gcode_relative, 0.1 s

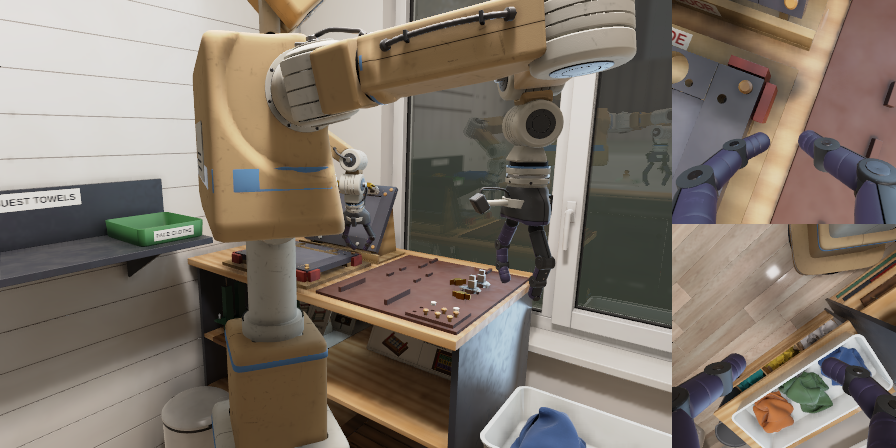R 322 -331 1092, 0 0 -100, 17 99 0, 61, tips 0 -39 146, 0 38 147. L 392 478 953, 23 30 -92, 80 -60 0, 22, tips 0 20 146, 0 -19 147. Base. Camera -159 -851 1310, 33 93 -19, 94 -33 0

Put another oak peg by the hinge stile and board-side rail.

T1 G91 G1 X0.0 Y0.0 Z0.0 A0.0 B0.0 C0.0 S60.6
T2 G91 G1 X0.2 Y-26.0 Z-0.5 A-0.1 B0.2 C-5.5 S22.0
